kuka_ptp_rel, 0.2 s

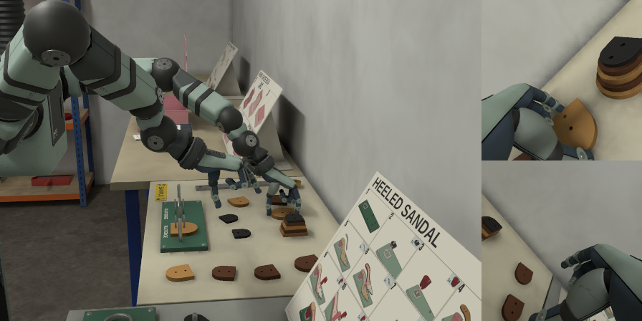R joints 144 42 27 132 34 39 -20, 511 -227 164, 33 -1 -94, 95 0 33, 49, tips 12 -3 104, 13 82 105, 5 36 62, -8 34 55. L joints 96 7 50 61 26 3 -28, 665 32 12, 0 -20 -98, -99 10 -2, 41, tips 13 0 104, 12 -70 105, 5 -37 57, -8 -34 51. Torso joints 693. Base. Camera 392 -1196 553, 12 94 -31, 99 -13 1

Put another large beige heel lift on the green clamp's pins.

R: PTP_REL {A1 -0.18, A2 0.05, A3 0.02, A4 0.19, A5 0.02, A6 0.37, A7 0.04}
R: GRIP(49.4)
L: PTP_REL {A1 0.51, A2 2.48, A3 2.95, A4 2.28, A5 0.87, A6 -0.63, A7 -4.51}
L: GRIP(26.1)
L: SET_ring({ring_x 0.0, ring_y 0.0, ring_z -2.2})
SET_torso({t1 1.6})
